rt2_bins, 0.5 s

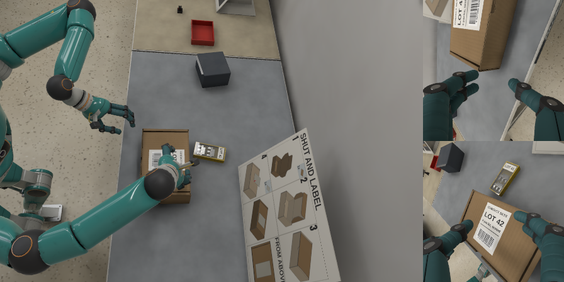R 693 -76 149, 20 64 -74, 47 -73 -50, 69, tips 0 -40 146, 12 39 147, -12 53 146. L 518 78 95, 68 -2 -74, -72 -19 -66, 45, tips 0 32 146, 12 -31 147, -12 -31 147. Base. Camera 658 -546 1045, 13 52 -85, 99 -3 13

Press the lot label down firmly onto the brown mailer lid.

0 103 62 163 109 99 128 124 128 128 128 128 128 128 128 124 128 111 190 172 78 146 152 160 128 128 128 128 128 128 128 128 128 128 128 128
